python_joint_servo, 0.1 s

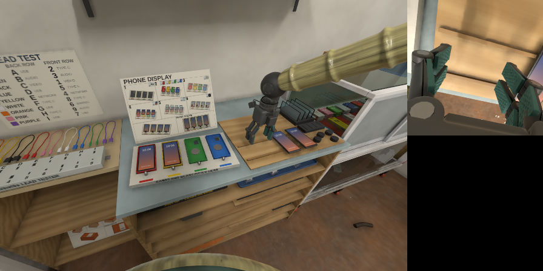R joints 144 34 27 114 -55 -55 27, 671 -235 931, 0 0 -100, 30 -95 0, 77. Torso joints 533. Base. Camera 135 0 1391, 76 0 -65, 1 -100 0
arm.servo_j([2.509, 0.591, 0.473, 1.993, -0.952, -0.964, 0.464])
arm.gripper.move(0.077)
torso.move(0.533)
base.move(0.000, 0.000, 0.000)

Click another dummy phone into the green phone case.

arm.servo_j([2.531, 0.666, 0.420, 1.965, -0.984, -1.002, 0.376])
